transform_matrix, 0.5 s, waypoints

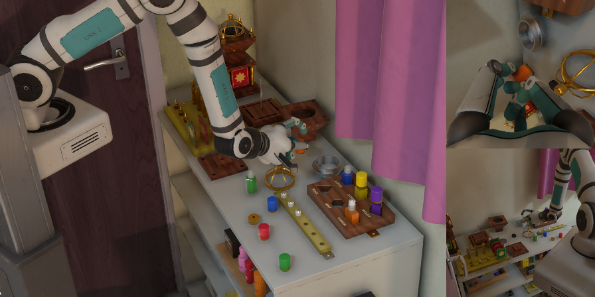R 574 -312 98, 87 -4 -49, -12 95 -30, 22, tips 0 -20 148, -22 7 87, -9 -14 111, -12 16 146, -39 -13 146. Base. Camera -594 -1286 1115, 57 61 -55, 69 -72 -8
matrix: -0.477 -0.123 0.870 0.574 -0.319 0.947 -0.041 -0.312 -0.819 -0.297 -0.491 0.098; gripper: 0.022; thumb: 0.000 -0.020 0.148; index: -0.022 0.007 0.087; middle: -0.009 -0.014 0.111; ring: -0.012 0.016 0.146; little: -0.039 -0.013 0.146
base: 0.000 0.000 0.000

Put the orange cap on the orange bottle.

matrix: -0.227 -0.427 0.875 0.499 -0.440 0.847 0.299 -0.485 -0.869 -0.317 -0.380 0.105; gripper: 0.019; thumb: 0.000 -0.016 0.146; index: -0.020 0.007 0.093; middle: -0.012 -0.016 0.105; ring: -0.010 0.013 0.146
